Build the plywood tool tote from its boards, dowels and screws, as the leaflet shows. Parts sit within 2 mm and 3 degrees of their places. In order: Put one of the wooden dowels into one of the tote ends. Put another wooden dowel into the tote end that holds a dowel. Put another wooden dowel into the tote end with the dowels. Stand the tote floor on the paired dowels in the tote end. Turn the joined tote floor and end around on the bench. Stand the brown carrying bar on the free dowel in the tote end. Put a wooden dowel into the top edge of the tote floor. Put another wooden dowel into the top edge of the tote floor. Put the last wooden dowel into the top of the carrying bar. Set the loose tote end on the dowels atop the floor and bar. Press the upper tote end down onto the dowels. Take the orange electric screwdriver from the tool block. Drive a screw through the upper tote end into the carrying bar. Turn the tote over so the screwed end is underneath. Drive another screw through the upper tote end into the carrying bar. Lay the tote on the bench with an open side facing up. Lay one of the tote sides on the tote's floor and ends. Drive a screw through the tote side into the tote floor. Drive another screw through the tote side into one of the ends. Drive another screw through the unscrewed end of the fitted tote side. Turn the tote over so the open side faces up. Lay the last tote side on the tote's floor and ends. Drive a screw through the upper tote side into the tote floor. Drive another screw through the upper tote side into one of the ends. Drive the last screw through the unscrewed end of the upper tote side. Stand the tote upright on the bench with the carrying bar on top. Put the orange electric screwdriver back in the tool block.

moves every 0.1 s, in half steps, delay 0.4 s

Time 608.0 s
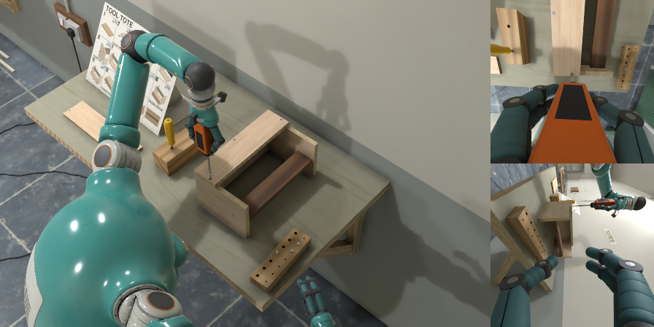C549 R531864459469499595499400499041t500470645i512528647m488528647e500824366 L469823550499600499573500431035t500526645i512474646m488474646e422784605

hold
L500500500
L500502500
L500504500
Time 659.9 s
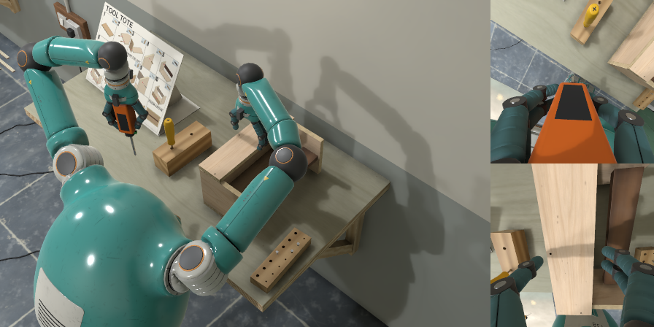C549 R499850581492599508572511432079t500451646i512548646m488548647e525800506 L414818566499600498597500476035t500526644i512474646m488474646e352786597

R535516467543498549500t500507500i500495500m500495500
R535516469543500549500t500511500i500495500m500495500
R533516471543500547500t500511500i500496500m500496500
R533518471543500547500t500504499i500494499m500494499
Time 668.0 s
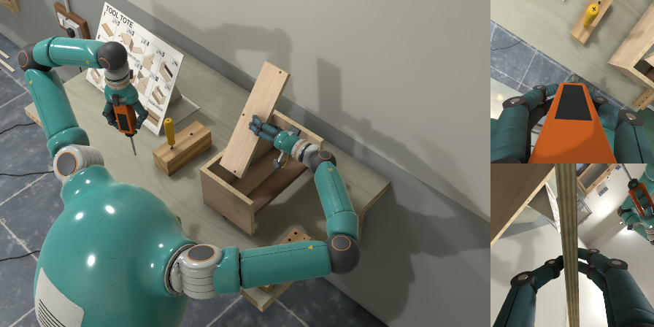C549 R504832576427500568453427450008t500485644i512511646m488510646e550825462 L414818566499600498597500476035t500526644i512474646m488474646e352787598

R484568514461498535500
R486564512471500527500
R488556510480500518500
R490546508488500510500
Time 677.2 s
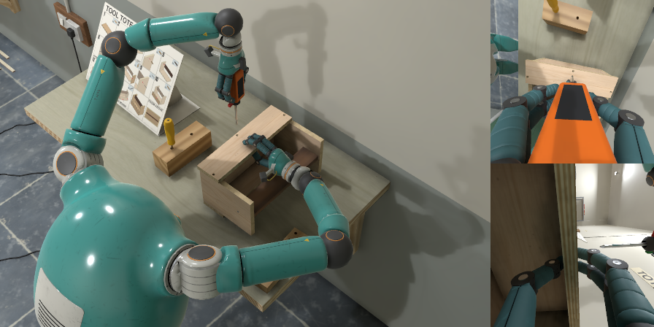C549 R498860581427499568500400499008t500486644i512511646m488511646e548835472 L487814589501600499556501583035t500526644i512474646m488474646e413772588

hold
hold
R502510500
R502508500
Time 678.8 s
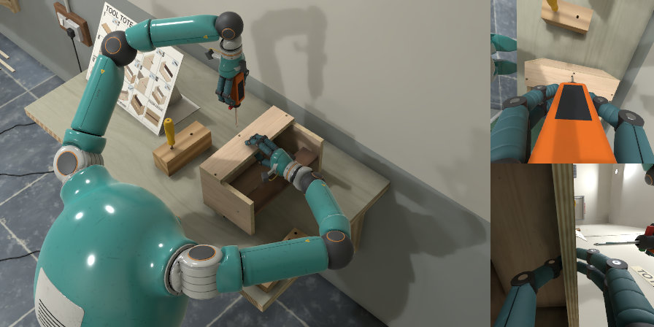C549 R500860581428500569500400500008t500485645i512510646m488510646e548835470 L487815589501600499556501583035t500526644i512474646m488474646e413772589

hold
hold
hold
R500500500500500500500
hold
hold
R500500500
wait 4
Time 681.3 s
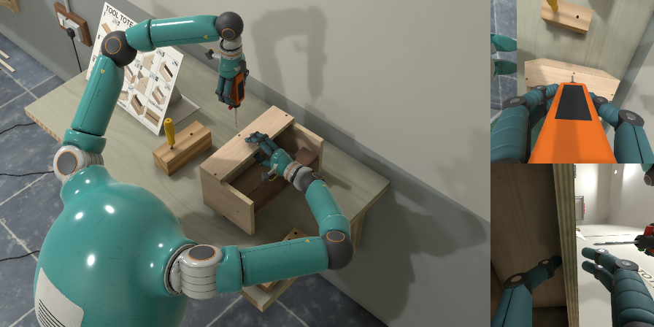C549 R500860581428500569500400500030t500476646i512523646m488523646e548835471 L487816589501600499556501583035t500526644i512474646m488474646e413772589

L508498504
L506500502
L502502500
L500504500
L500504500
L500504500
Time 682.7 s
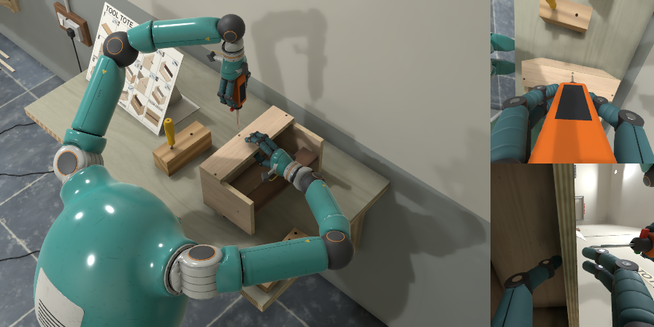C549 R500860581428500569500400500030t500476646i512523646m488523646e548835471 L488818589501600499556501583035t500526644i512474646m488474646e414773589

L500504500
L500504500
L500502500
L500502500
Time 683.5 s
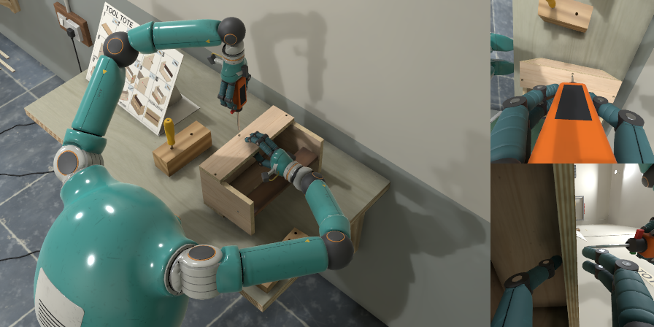C549 R500860581428500569500400500030t500476646i512523646m488523646e548835471 L488820590501600499556501583035t500526644i512474646m488474646e414774590

hold
hold
hold
L500500500
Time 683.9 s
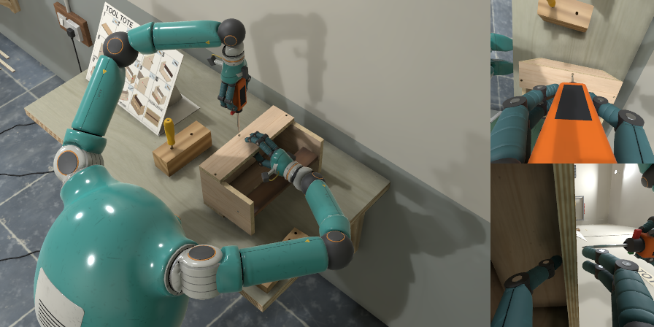C549 R500860581428500569500400500030t500476646i512523646m488523646e548835471 L488821589501600499556501583035t500526644i512474646m488474646e413774590

L500504500
L500504500
L500504500
L500504500
L500504500
hold
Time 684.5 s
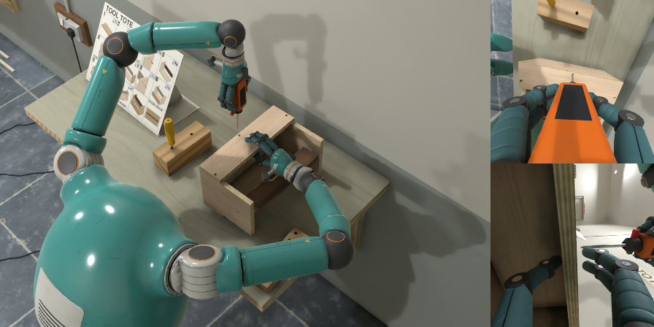C549 R500860581428500569500400500030t500476646i512523646m488523646e548835471 L488822589501600499556501583035t500526644i512474646m488474646e413774591

hold
hold
L500492498
L500486498
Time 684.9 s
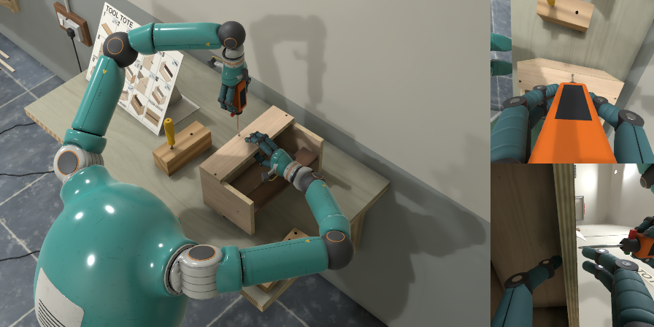C549 R500860581428500569500400500030t500476646i512523646m488523646e548835471 L488823590501600499556501583035t500526644i512474646m488474646e413774591

L502476494502502498500
L504466488502506500500
L507458470500514500500
L515456450500524500500
L522456428502536500500
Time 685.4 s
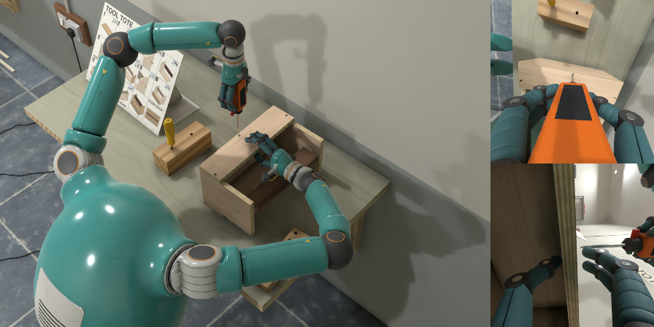C549 R500860581428500569500400500030t500476646i512523646m488523646e548835471 L488821589501600499556500583035t500526644i512474646m488474646e413774590

L530458407500546500500
L534472395500550500500
L536486393500552500500
L536502393500554500500
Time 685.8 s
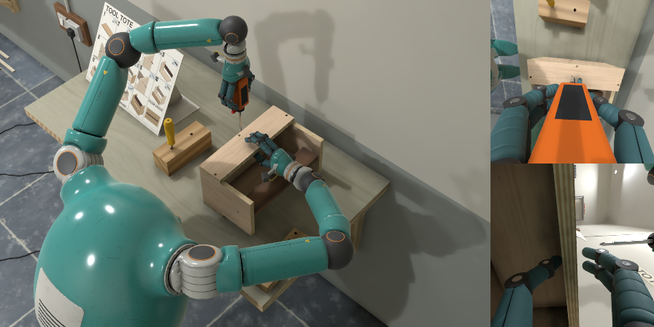C549 R500860581428500569500400500030t500476646i512523646m488523646e548835471 L491812579501600499570500571035t500526644i512474646m488474646e418771585

L536518393500554500500e549502451
L536534395500552500500e547508453
L534546399500550500500
L532558405500546500500
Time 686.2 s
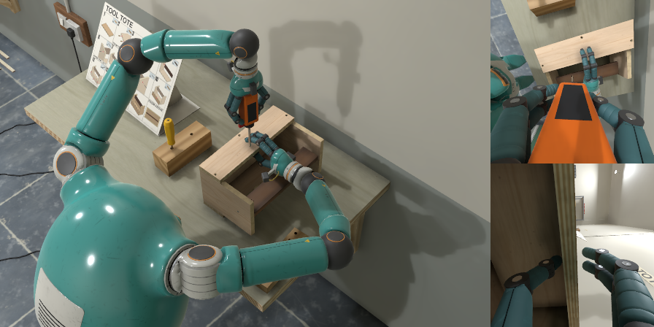C549 R500860581428500569500400500030t500476646i512523646m488523646e548835471 L499809556501600499592500540035t500526644i512474646m488474646e428769575

L530566411500544500500
L528574417500542500500
L526580421500538500500
L526584427500536500500
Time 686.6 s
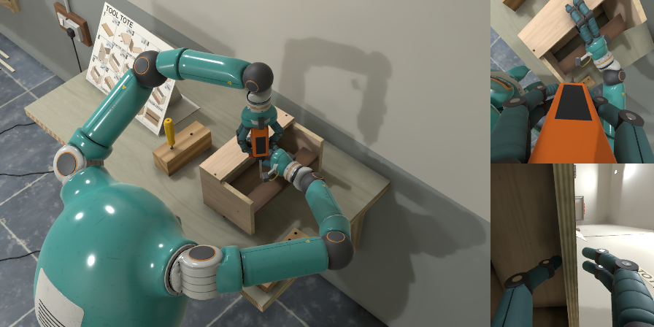C549 R500860581428500569500400500030t500476646i512523646m488523646e548835471 L506819534500600499600500503035t500526644i512474646m488474646e439773565

L525582433500534500500
L519574448500526500500
L513564464500518498500
L506550480498510498500
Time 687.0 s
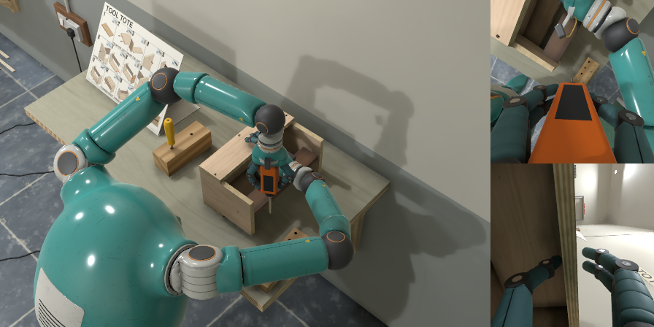C549 R500860581428500569500400500030t500476646i512523646m488523646e548835471 L512836517499600500596501473035t500526644i512474646m488474646e449781557

L502538492498504500500
L502524500
L500514500
L500504500
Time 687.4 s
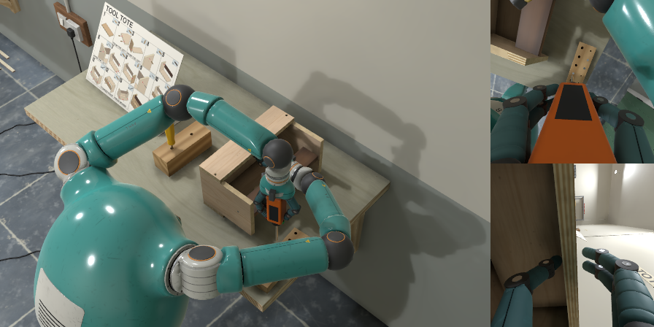C549 R500860581428500569500400500030t500476646i512523646m488523646e548835471 L515851508499600500591500459035t500526644i512474646m488474646e455789553

hold
hold
hold
hold
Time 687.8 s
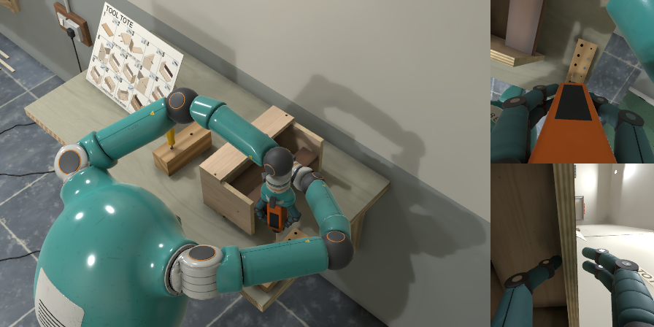C549 R500860581428500569500400500030t500476646i512523646m488523646e548835471 L515855508499600499591500459035t500526644i512474646m488474646e456791553

L498504500
L498516500
L500520500
L500514500
L500508500
L500506500
L500506500
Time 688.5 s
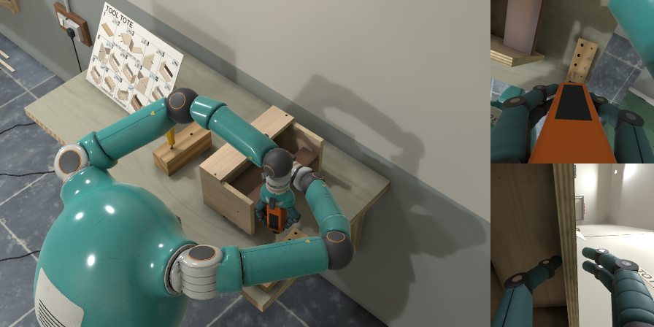C549 R500860581428500569500400500030t500476646i512523646m488523646e548835471 L515857508499600499591500459035t500526644i512474646m488474646e456792554

L500506500
L500504500
L500504500
L500506500
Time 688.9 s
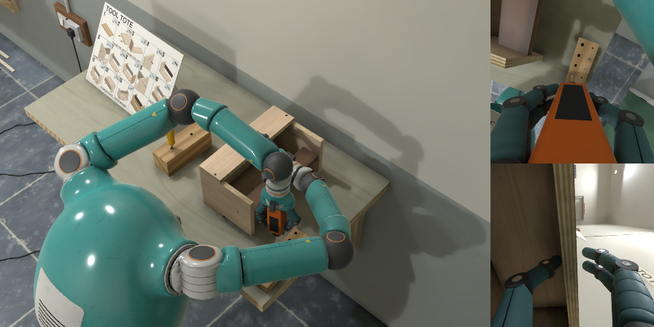C549 R500860581428500569500400500030t500476646i512523646m488523646e548835471 L515859508499600499591500459035t500526644i512474646m488474646e456793554

hold
hold
hold
hold
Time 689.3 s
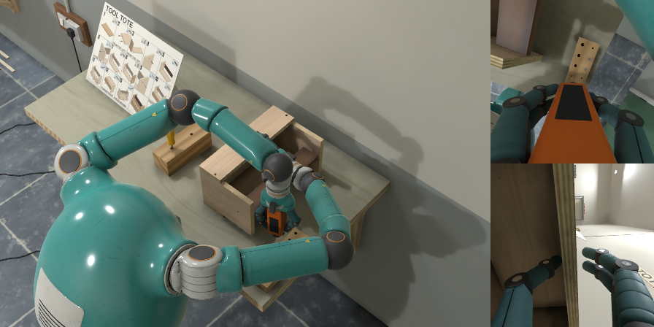C549 R500860581428500569500400500030t500476646i512523646m488523646e548835471 L515860508500600499591500459035t500526644i512474646m488474645e457793554

hold
hold
hold
hold
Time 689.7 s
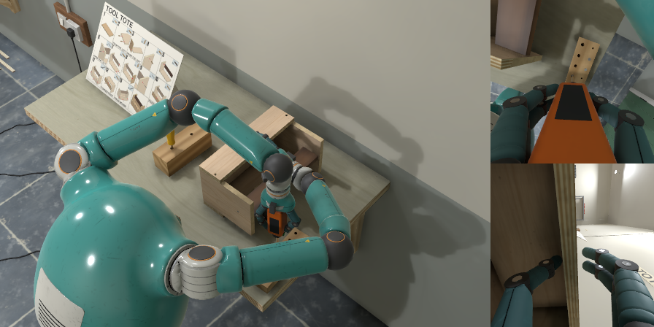C549 R500860581428500569500400500030t500476646i512523646m488523646e548835471 L515860508499600499591500459035t500526644i512474646m488474646e457793554

L498496500
L498492500
L500480500
L500468500
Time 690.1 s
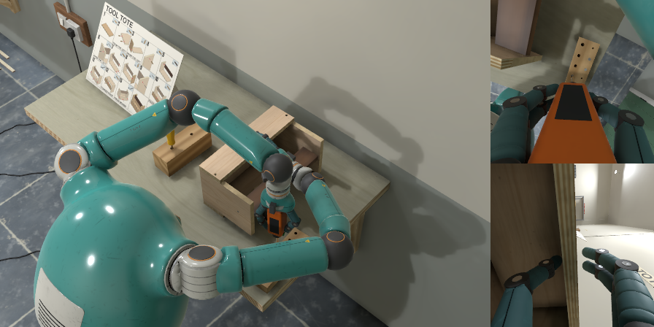C549 R500860581428500569500400500030t500476646i512523646m488523646e548835471 L515860508500600499591500459035t500526644i512474646m488474646e457793554

L500460500
L498454502
L496446510500496500500
L492438522500488500500
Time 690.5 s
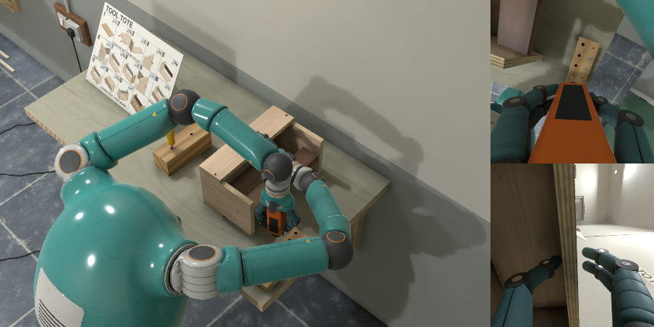C549 R500860581428500569500400500030t500476646i512523646m488523646e548835471 L515858508499600499591500459035t500526644i512474646m488474646e456792554

L487428540500480500500
L481418554500474500500
L475410565500468500500
L473406571500464500500
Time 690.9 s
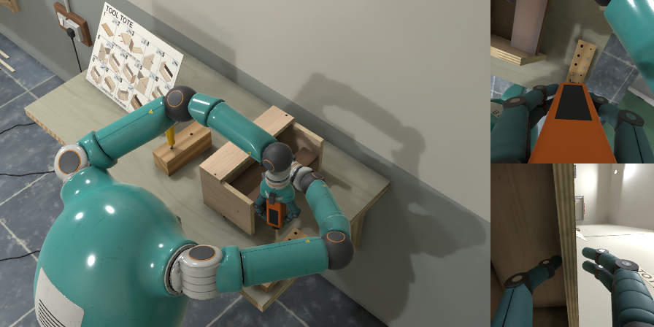C549 R500860581428500569500400500030t500476646i512523646m488523646e548835471 L514848509499600499592500461035t500526644i512474646m488474646e453787554

L474406575500462500500
L474410577500462500500
L472418585500458500500e455464525
L470426591500456500500e453468527
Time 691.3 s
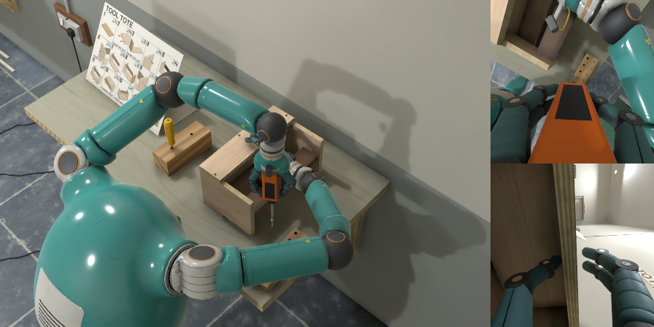C549 R500860581428500569500400500030t500476646i512523646m488523646e548835471 L510830522500600499598500481035t500526644i512474646m488474646e445778561

L466434597500454500500e455476529
L464444601500450500500e457484531
L464460603500448500500e459490535
L464470605500448500500e459492535
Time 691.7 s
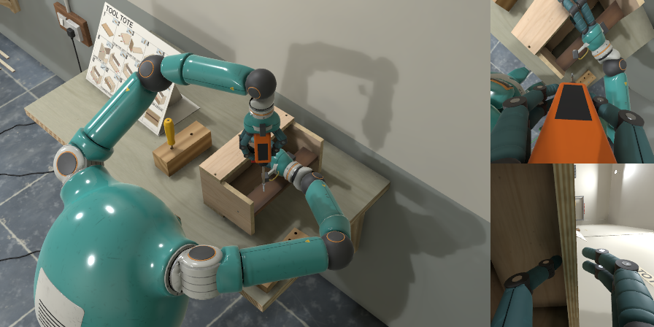C549 R500859581428500569500400500030t500476646i512523646m488523646e548835471 L505812539500600499599500512035t500526644i512474646m488474646e435770567

L464490609500446500500e459498539
L464506607500446500500e459506543
L468518597500454500500e463510541
L474526581500462500500e469512535
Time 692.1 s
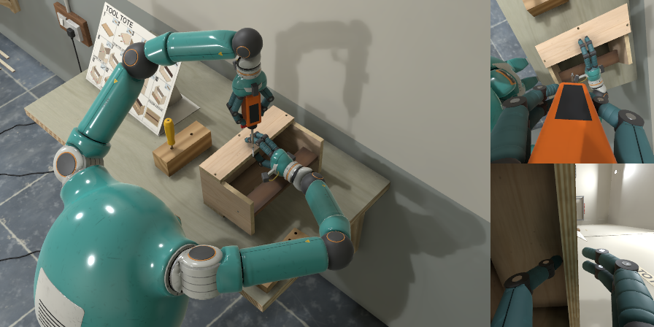C549 R500859581428500569500400500030t500476646i512523646m488523646e548835471 L497801561501600499588500547035t500526644i512474646m488474646e426768575

L483532554500472500500e475512529
L491534530500484500500e482510522
L496532512500494500500
L498530504
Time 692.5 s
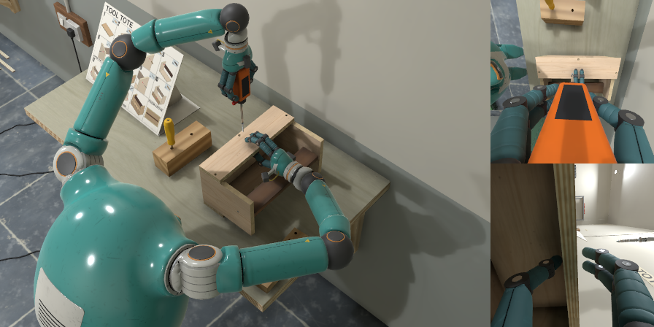C549 R500860581428500569500400500030t500476646i512523646m488523646e548835471 L490803583501600499565500576035t500526644i512474646m488474646e418770584

L500520500
L500512498
hold
hold
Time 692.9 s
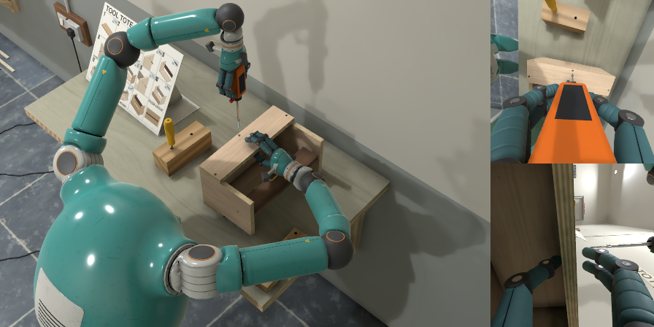C549 R500860581428500569500400500030t500476646i512523646m488523646e548835471 L488811590501600499557500582035t500526644i512474646m488474646e415772588

hold
hold
hold
hold
